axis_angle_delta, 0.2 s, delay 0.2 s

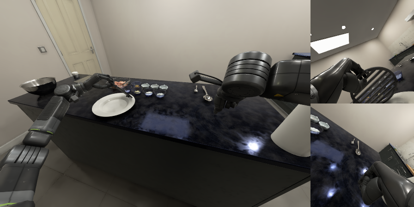R 530 -95 1030, 9 -2 -100, 97 -25 9, 0, tips 21 44 80, 17 48 125, 6 43 75, -10 40 66, -22 39 60. L 627 464 1052, 70 -51 -50, -41 30 -86, 1, tips 17 -41 122, 22 -58 125, 5 -57 124, -13 -56 122, -28 -57 109. Camera 157 30 1297, 78 27 -57, 30 -95 -4

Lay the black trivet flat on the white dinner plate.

right position: -0.1 0.0 0.0; thumb: 0.0 0.1 0.0; index: 0.0 0.0 0.0; middle: 0.0 0.0 0.1; ring: 0.0 0.0 0.1; little: 0.0 0.0 0.0
left position: -3.2 2.2 -3.1; rotation: 0.59 0.81 0.00 10.4; gripper: 0.0; thumb: -0.4 -2.0 -1.0; index: -0.2 1.9 -1.0; middle: 0.0 0.6 -0.3; ring: 0.1 0.3 -0.1; little: 0.1 0.1 0.0
